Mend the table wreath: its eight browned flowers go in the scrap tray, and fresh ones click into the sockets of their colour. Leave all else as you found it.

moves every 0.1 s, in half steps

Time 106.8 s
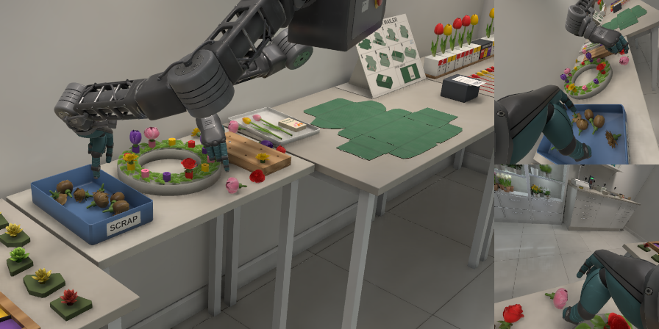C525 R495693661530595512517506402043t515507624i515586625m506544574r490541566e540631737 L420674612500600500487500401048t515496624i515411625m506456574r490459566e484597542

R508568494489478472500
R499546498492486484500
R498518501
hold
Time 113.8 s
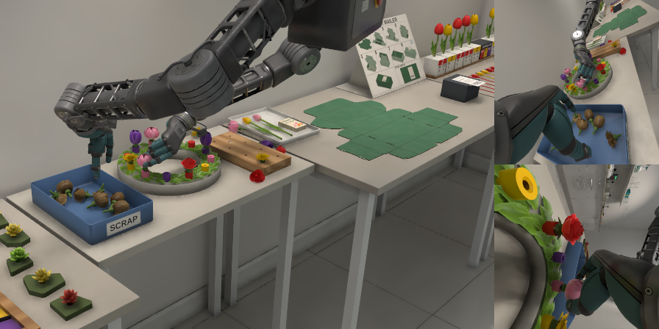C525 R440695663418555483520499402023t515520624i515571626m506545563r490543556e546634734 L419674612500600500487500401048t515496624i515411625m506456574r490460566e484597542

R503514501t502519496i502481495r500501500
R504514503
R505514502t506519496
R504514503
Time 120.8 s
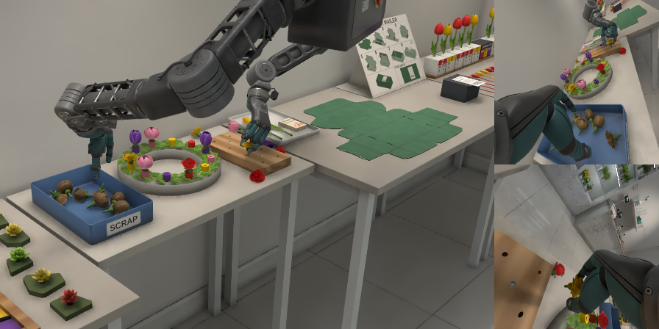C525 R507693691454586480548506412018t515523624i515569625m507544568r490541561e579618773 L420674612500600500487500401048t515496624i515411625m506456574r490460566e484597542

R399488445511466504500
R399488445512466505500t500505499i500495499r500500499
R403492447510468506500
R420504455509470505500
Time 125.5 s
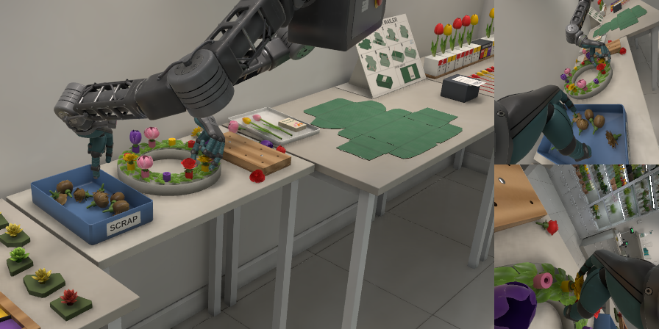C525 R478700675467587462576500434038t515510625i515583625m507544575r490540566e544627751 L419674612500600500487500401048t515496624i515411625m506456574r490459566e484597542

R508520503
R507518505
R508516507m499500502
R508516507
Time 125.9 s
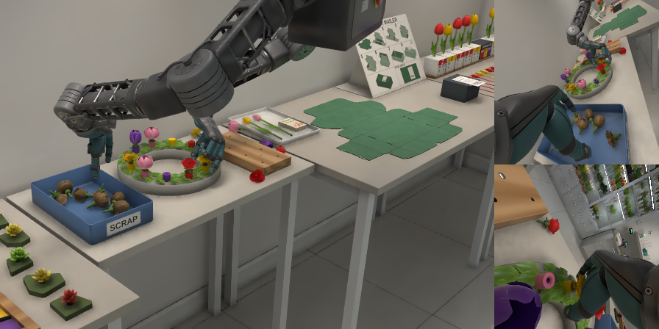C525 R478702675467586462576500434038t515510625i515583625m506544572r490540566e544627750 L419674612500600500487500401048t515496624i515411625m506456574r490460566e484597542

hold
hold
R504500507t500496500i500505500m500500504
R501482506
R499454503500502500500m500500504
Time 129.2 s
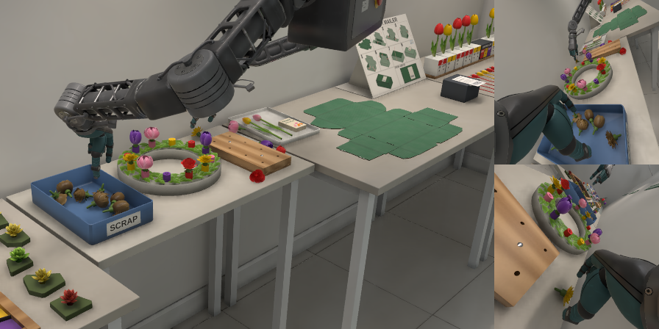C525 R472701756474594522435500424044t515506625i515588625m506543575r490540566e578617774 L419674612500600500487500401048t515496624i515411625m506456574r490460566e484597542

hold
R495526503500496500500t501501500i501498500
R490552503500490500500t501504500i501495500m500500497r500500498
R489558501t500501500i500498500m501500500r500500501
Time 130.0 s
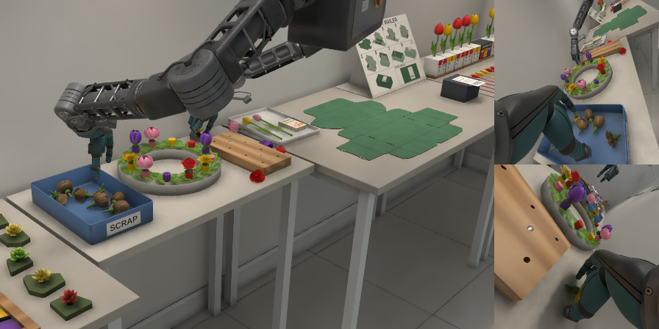C525 R470712757473594521438500421037t515510625i515581625m506543573r490540565e573621770 L419674612500600500487500401048t515496624i515411625m506456574r490460566e484597542

Rt500499500m500500502
Rt500499500
Rt500511500i500488500m500500501
Ri500488500
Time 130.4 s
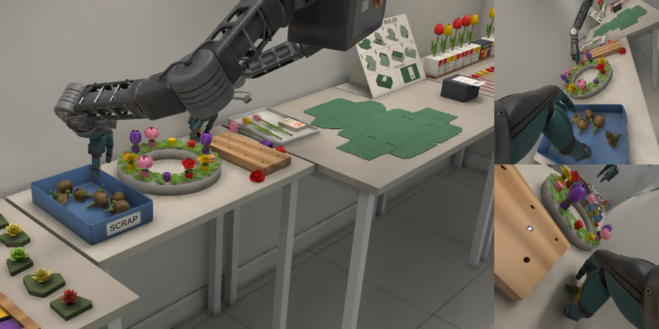C525 R470712757473594521438500421031t515514625i515578626m506543574r490540566e573621770 L419674612500600500487500401048t515496624i515411625m506456574r490460566e484597542

Rt500511500i500488500
Rt500510500i500487500
Rt500509500i500488500
Rt500510500i501488500
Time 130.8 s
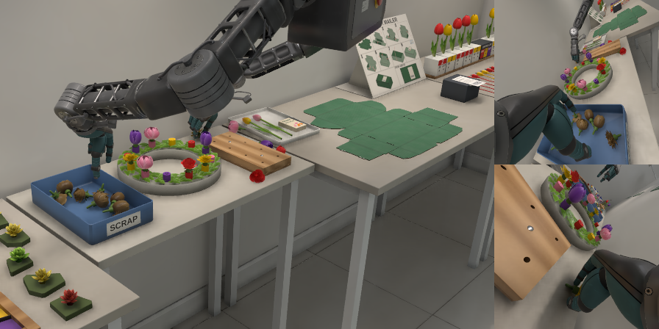C525 R470712757473594521438500421011t515527625i515563626m506543574r490540566e573621770 L419674612500600500487500401048t515496624i515411625m506456574r490460566e484597542

Rt500511500
Rt500503499i501495499
Rt500507498i501491497m500500497r500500498
Rt501510496i502487495r500500497
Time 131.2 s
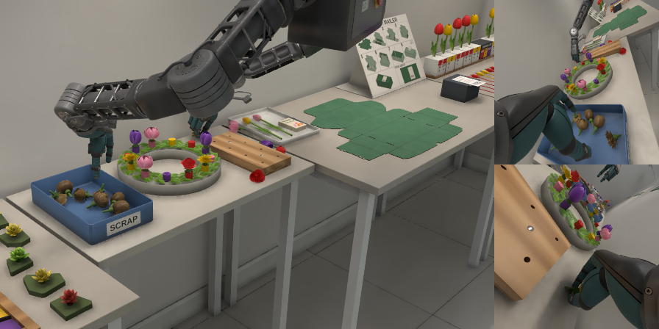C525 R470712757473594521438500421004t515532624i516557625m506543573r490540565e573621770 L419674612500600500487500401048t515496624i515411625m506456574r490460566e484597542

R500496500t501511496m500500497
R500490500t501511497i502489497m500500497r500500497
R500478500m500500497r500500497
R500468500m500500497e507482519
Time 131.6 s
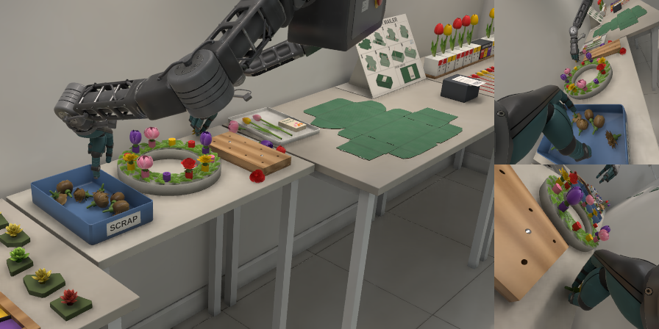C525 R470709757473594521438500421002t515533624i517556626m506544569r490540561e573621771 L419674612500600500487500401048t515496624i515411625m506456574r490459566e484597542

R500458500m500500497r500500497
R498452501
R500460500i501490496m500500497r500501497
R500478500
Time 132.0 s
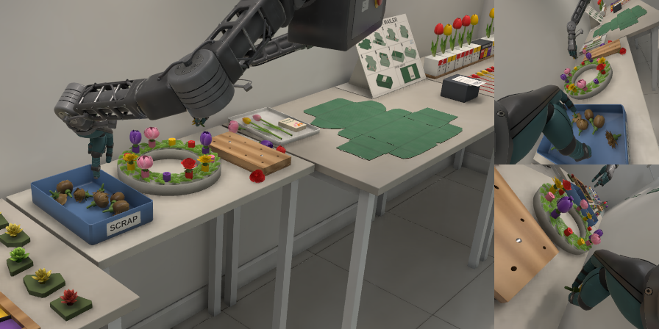C525 R470701757473594521438500421002t515533624i516556625m506544566r490541558e576616775 L419674612500600500487500401048t515496624i515411625m506456574r490460566e484597542

Rm500500497r500501498
hold
hold
R518488482m500501499r500501499
R539476461500502500500
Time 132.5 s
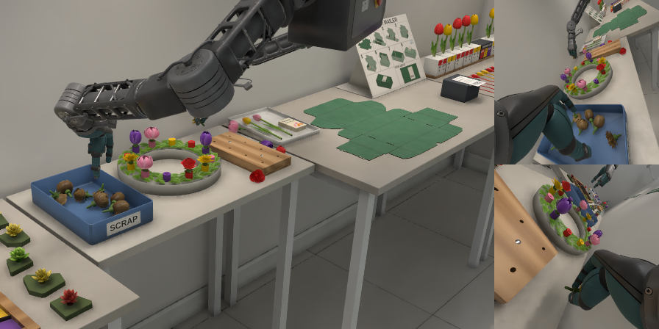C525 R471700756473594521438500422002t515533624i516556625m506544564r490542556e577616776 L419674612500600500487500401048t515496624i515411625m506456574r490460566e484597542

R564480440503504501500
R578490426503506501500
R584500417501506502500
R583502415501506502500
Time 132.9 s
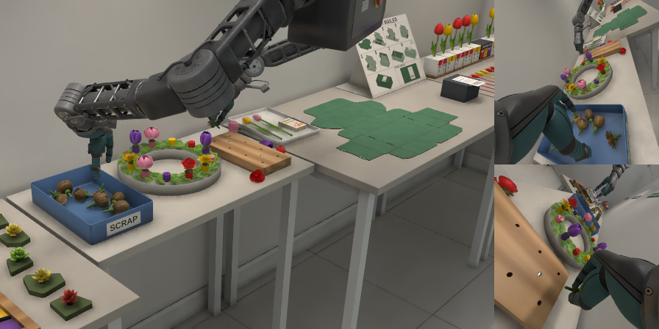C525 R485697742473593523435500424002t515533624i516556625m506545563r490543556e590615775 L419674612500600500487500401048t515496624i515411625m506456574r490459566e484597542

R584504417501506502500
R581510420501504502500
R562532441501504502500
R537548462501504502500
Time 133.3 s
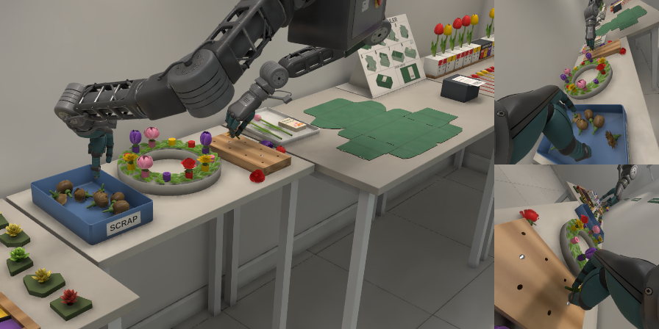C525 R501700727473593525433500426002t515533624i516556625m506545563r490543556e604618766 L420674612500600500487500401048t515496624i515411625m506456574r490460566e484597542

R514538484
hold
R501502502
hold
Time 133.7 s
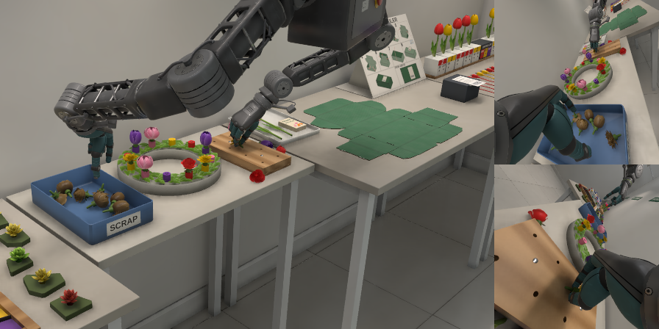C525 R503704725472593525432500427002t515533624i516556625m506545563r490543556e606620762 L419674612500600500487500401048t515496624i515411625m506456574r490459566e484597542

hold
Rt501505499i501495499
Rt501500500i500499500
R500498500t500498500i500502500
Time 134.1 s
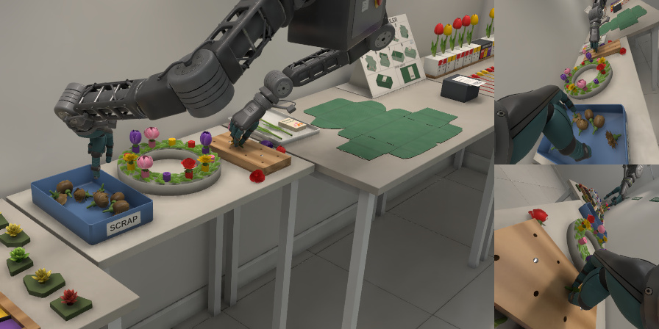C525 R503704725473593525432500427003t515532624i516556626m506545563r490543556e606620762 L419674612500600500487500401048t515496624i515411625m506456574r490460566e484597542

Rt500496500i500504500
Rt500490500i499513500m500500502r500499502
Rt500478500i499525499m500500504r500499505
Rt500477500i499527500m500499504r500497506
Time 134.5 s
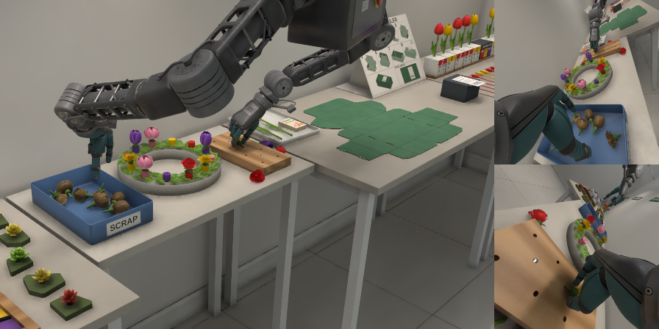C525 R503704725473593525432500427021t515521624i515570626m506545565r490542558e606620763 L419674612500600500487500401048t515496624i515411625m506456574r490459566e484597542

Rt500485500i500518500m500499508r500498506
Rm500499507r500499505
hold
Rm500500502
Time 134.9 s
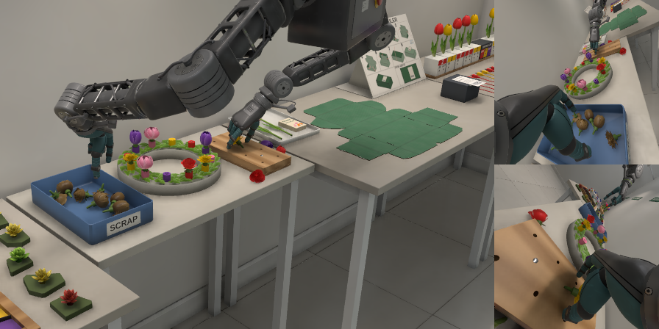C525 R503704725473593525432500427044t515506624i515587626m506543573r490540565e606620763 L419674612500600500487500401048t515496624i515411625m506456574r490460566e484597542

Rr500500501
R498498501m500500501
R500494500
R498482501499500498500e504496503
R498466501495500494500
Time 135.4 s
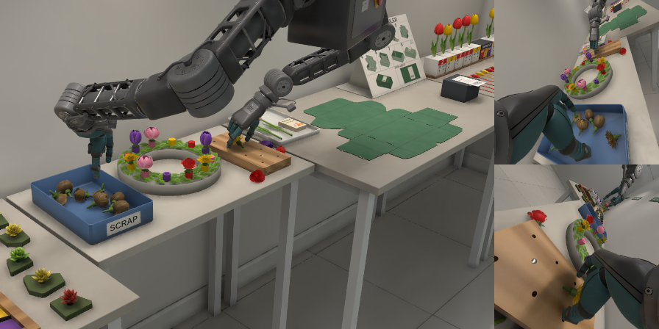C525 R503703725473593525432500427044t515506624i515587626m506543574r490540566e606620763 L419674612500600500487500401048t515496624i515411625m506456574r490460566e484597542

R495460504487500486500
R491468509481500478500
R488480512475500472500
R485490514472500469500
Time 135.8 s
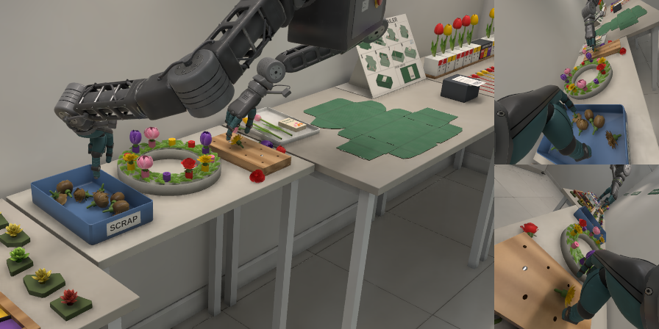C525 R502697726486598514432500427044t515506624i515587626m506543574r490540566e600615771 L419674612500600500487500401048t515496624i515411625m506456574r490460566e484597542

R483494515472502469500
R481494516473502471500
R482494513471500472500
R481494516471500472500
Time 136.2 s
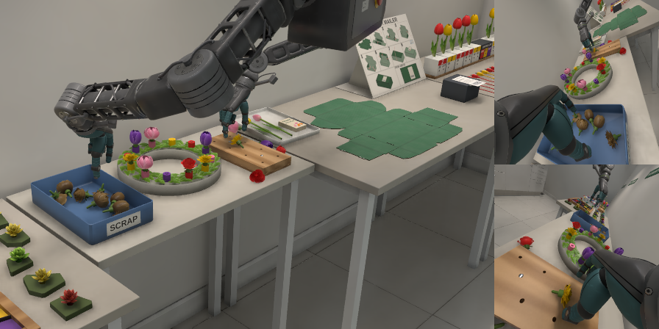C525 R499696728506600495432500427044t515506624i515587626m506543574r490540566e590614775 L420674612500600500487500401048t515496624i515411625m506456574r490460566e484597542

R481494516472500469500
R480496514472500469500
R484502512473500471500
R489512510473502471500
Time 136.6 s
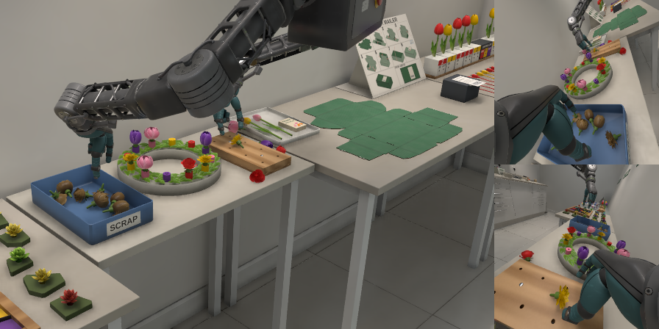C525 R496695730526593476432500427044t515506624i515587626m506543574r490540566e580618774 L419674612500600500487500401048t515496624i515411625m506456574r490460566e484597542

R494512505478502477500
R498508501488500488500
hold
hold
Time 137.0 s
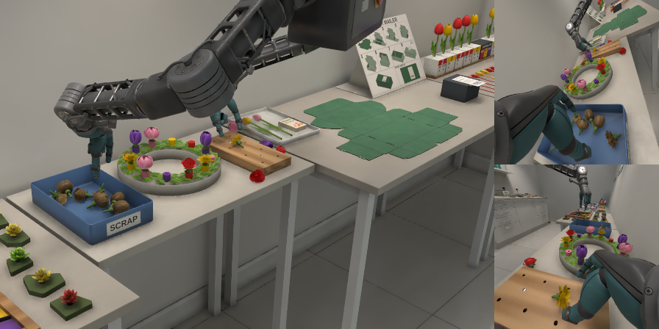C525 R496696731536587466432500427044t515506624i515587626m506543574r490540566e574620771 L419674612500600500487500401048t515496624i515411625m506456574r490459566e484597542

R500500500
R502504499t500503500i500497500
R513522494500492500500t500504500m500500499
R526540485499486498500t500503500m499500500
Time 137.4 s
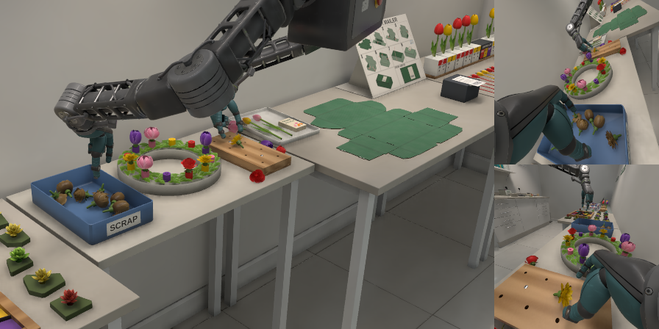C525 R498699730537587467434500425040t515509624i515585626m506543574r490540566e574620771 L419674612500600500487500401048t515496624i515411625m506456574r490460566e484597542

R527544482499488498500t500503500i500497500m500500499
R518536487t500499500i500501500m500500501
R511522495t500504500i500496500m501500500
Rt500499500i500501500
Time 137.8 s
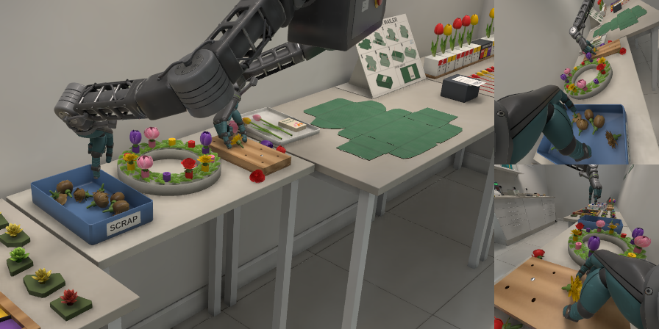C525 R501705728538587468437500422037t515511625i515583626m507543574r490540566e574623768 L419674612500600500487500401048t515496624i515411625m506456574r490460566e484597542

hold
Rm499500500
hold
Rt500511500i500489500
hold
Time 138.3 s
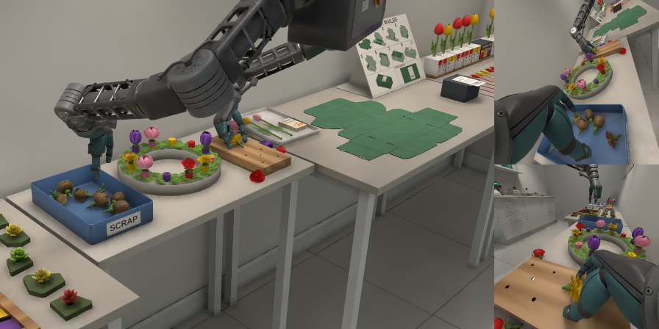C525 R501705728538587469437500422037t515511625i515582626m506543574r490540566e574623768 L419674612500600500487500401048t515496624i515411625m506456574r490460566e484597542

Rt500511500i500489500
Rt500501499i500497499
Rt500503499i500495499m501500498r500501498
Rt500503499i500495499m501500497r500500497
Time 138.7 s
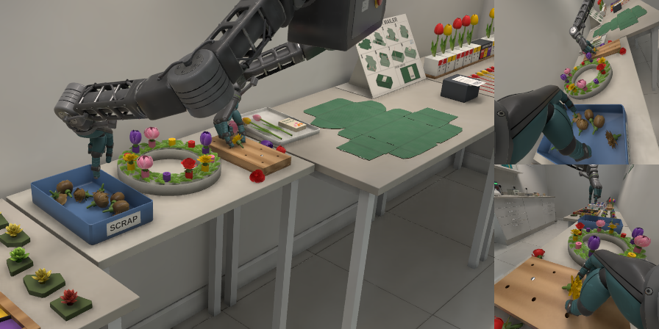C525 R501705728538587469437500422023t516519624i516572625m506543574r490540565e574623768 L419674612500600500487500401048t515496624i515411625m506456574r490460566e484597542

R500496500m500500497r500500497
R500490500m500500497r500500497
R500480500t500503500i500497500r500501498
R499468498m500500498
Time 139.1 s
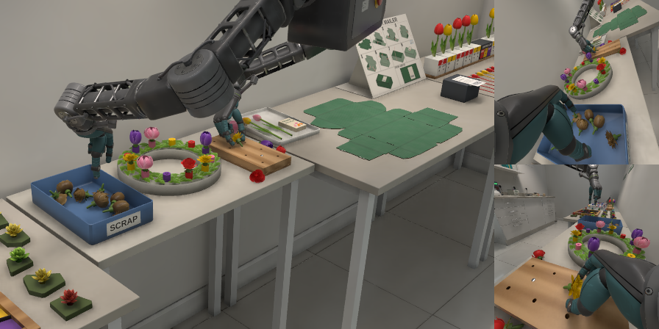C525 R501703728538587469437500422020t516521624i515570625m506543570r490541561e574622769 L419674612500600500487500401048t515496624i515411625m506456574r490460566e484597542

R499458498
R500452500t499504500i500497500
R501460502
R500478500t500504500i500496500
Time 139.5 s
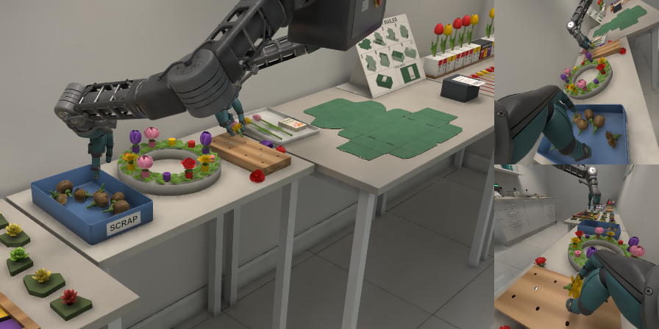C525 R501695728538587469437500422020t515522624i515570625m506543569r490541561e577619772 L419674612500600500487500401048t515496624i515411625m506456574r490459566e484597542

hold
R499500498
hold
R496498500501498502500
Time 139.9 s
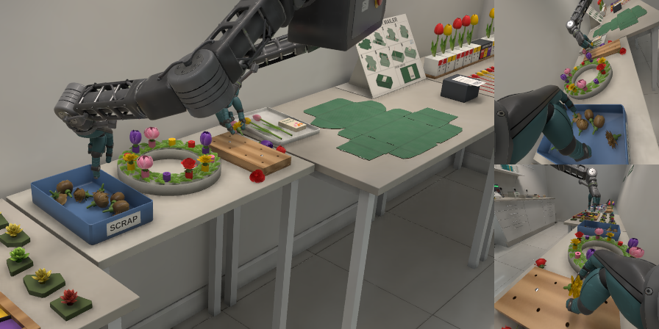C525 R501694728538587469437500422019t515522624i515569626m506543568r490541561e577619772 L419674612500600500487500401048t515496624i515411625m506456574r490460566e484597542

R473494495509496513500
R448492490519492524500
R431490487522490531500
R429492486525490532500
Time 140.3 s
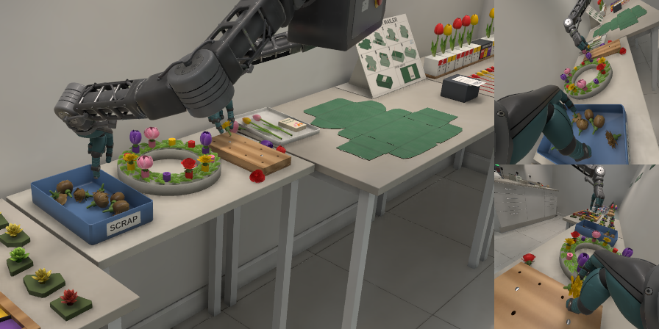C525 R490693727525595481441499419019t515522624i515569626m506543568r490541561e574620772 L419674612500600500487500401048t515496624i515411625m506456574r490459566e484597542

R429492486523490533500
R428494484523490533500
R427492487524490535500
R429492486526490534500
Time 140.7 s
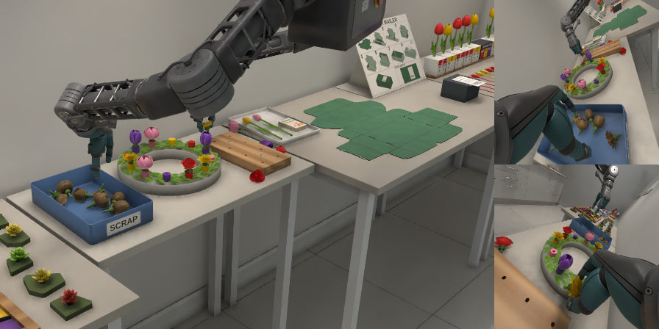C525 R475692724502600498447500415019t515522624i515569626m506543568r490541561e568621770 L419674612500600500487500401048t515496624i515411625m506456574r490460566e484597542

R430494485525490532500
R429494486523492533500
R429496486523490533500
R431498487523490533500
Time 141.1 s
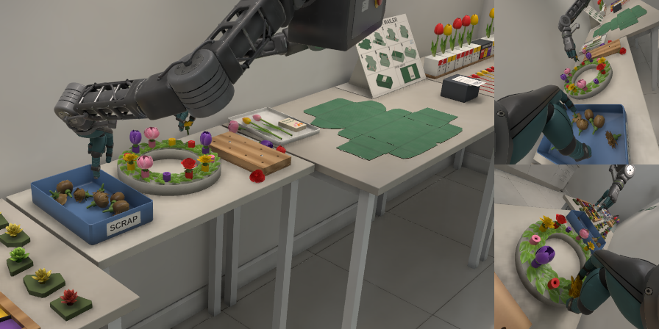C525 R460691722479597514453503412019t515522624i515569626m506543568r490541561e562623766 L420674612500600500487500401048t515496624i515411625m506456574r490459566e484597542

R438510488523490533500
R450520489522492531500
R472518493514494520500
R488508497506498508500
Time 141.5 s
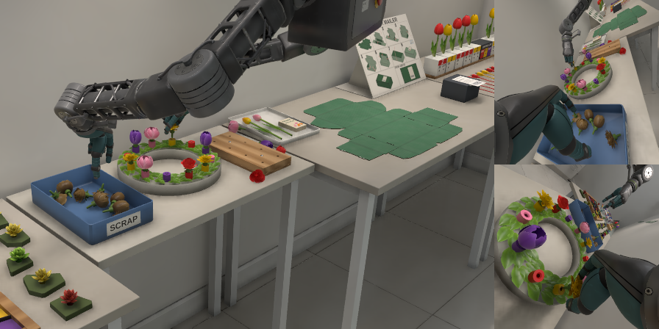C525 R450693721462589524457505410019t515522624i515569626m506543568r490541561e558626762 L419674612500600500487500401048t515496624i515411625m506456574r490460566e484597542

hold
hold
R503500501500500500500
R501500502501500497500
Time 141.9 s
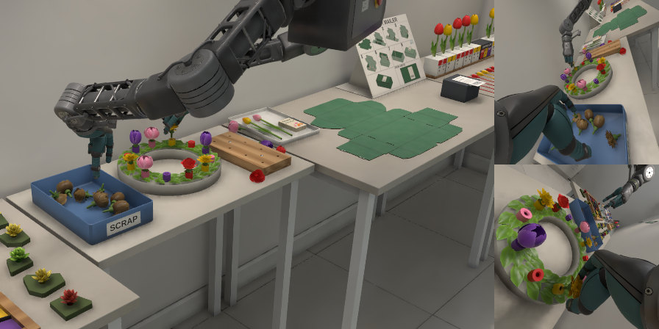C525 R450693721462589524456506410020t515521625i515569626m506543568r490541561e558626761 L419674612500600500487500401048t515496624i515411625m506456574r490460566e484597542

R500500504502500495500
R499504503
R500508500
R500514500499500498500
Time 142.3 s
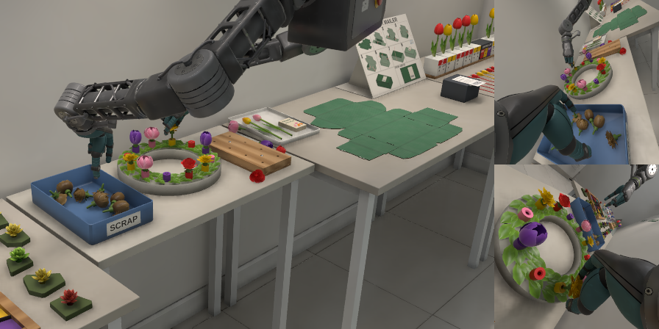C525 R450694721464590525457507410020t515521625i515569626m506543568r490541561e557626761 L420674612500600500487500401048t515496624i515411625m506456574r490460566e484597542

R500518500
R498518501
R500516500
R500512500
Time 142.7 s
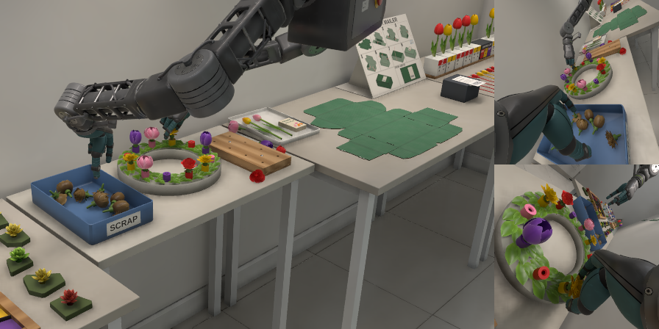C525 R450698721464590525457507410020t515521625i515569626m506543568r490541561e556626760 L419674612500600500487500401048t515496624i515411625m506456574r490460566e484597542

hold
hold
hold
Rt501504499i500497499
